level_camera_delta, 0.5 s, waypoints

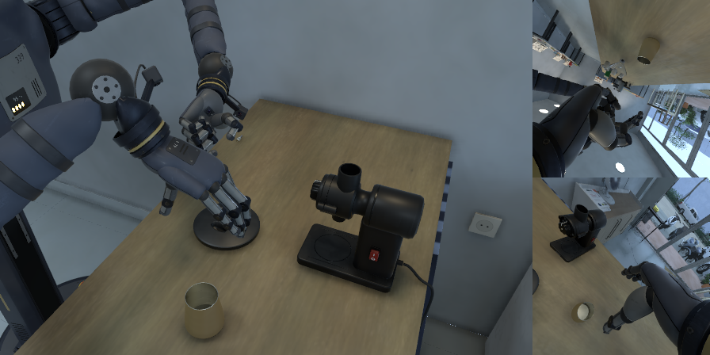R -86 431 465, 0 100 0, 99 0 -16, 96, tips 15 -12 123, 21 106 124, 4 106 125, -13 107 122, -28 104 102. L -70 429 636, 50 -10 -86, 70 -54 47, 16, tips 17 -24 107, 17 -67 108, 6 -43 74, -10 -40 66, -21 -39 59. Base. Camera 717, 1 61 79, 100 -1 0

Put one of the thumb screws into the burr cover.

R500500500 L426602574555540522496t501497499i500500500m500500500r500500500l500500499 B500500500
